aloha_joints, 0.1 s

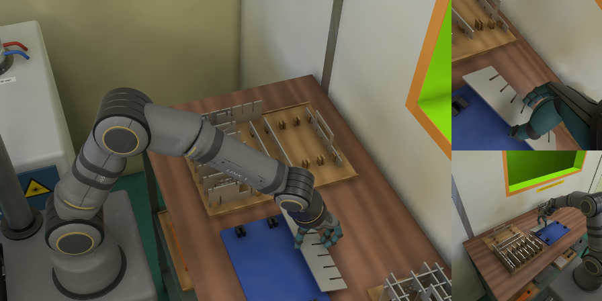R joints 8 20 -13 104 21 34 -34, 500 -116 36, -21 0 -98, 98 0 -21, 50, tips 13 7 105, 18 68 106, 3 70 106. Torso joints 492. Base. Camera 116 -702 1015, 22 65 -72, 95 -32 0
[0.138, 0.351, -0.219, 1.819, 0.373, 0.595, -0.597, 0.62, 0.013, 0.007, 0.105, 0.018, 0.068, 0.106, 0.003, 0.070, 0.106, 0.492, 0.000, 0.000, 0.000]

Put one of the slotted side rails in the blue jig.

[0.125, 0.318, -0.233, 1.796, 0.344, 0.648, -0.565, 0.43, 0.014, 0.034, 0.100, 0.017, 0.049, 0.102, 0.003, 0.058, 0.103, 0.492, 0.000, 0.000, 0.000]
